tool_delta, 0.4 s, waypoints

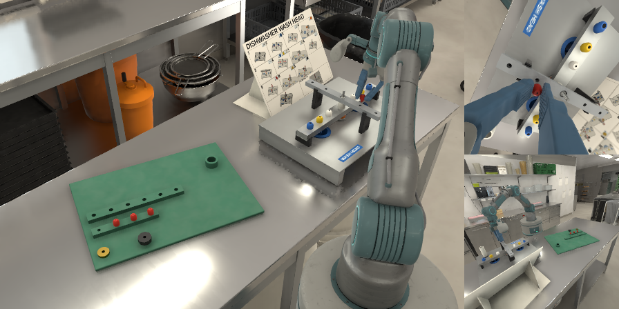R 426 853 1325, -11 99 6, -85 -13 52, 16. Base. Camera 1041, 0 64 77, 100 -1 0

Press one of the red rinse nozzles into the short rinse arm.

R508499507501499501484 B500501500
